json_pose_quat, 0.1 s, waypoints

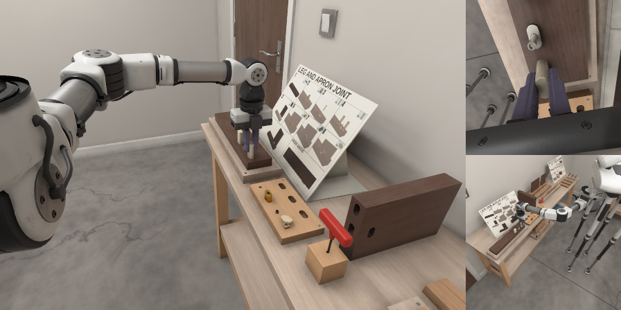R 803 190 92, 0 0 -100, 91 -42 0, 13. Base. Camera 274 -323 507, 57 64 -52, 74 -67 -2
{"arm": {"position": [0.803, 0.190, 0.092], "rotation": [0.001, -0.842, -0.540, 0.001], "gripper": 0.013}, "base": [0.000, 0.000, 0.000]}

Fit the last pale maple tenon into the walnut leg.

{"arm": {"position": [0.802, 0.190, 0.087], "rotation": [-0.001, -0.845, -0.535, 0.004], "gripper": 0.000}}
